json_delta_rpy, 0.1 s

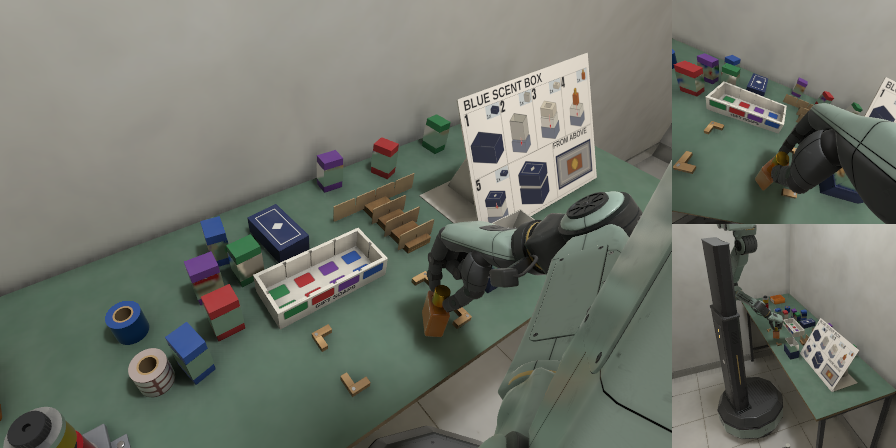R 239 -81 116, 8 18 -98, 92 -39 0, 8, tips 19 36 148, 21 74 149, 8 53 79, -14 49 71. Base. Camera 85 312 631, 51 -51 -70, -70 -72 2

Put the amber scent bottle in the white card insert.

{"arm": {"position": {"x": -0.3, "y": -0.6, "z": 23.1}, "grip": 0.00}}
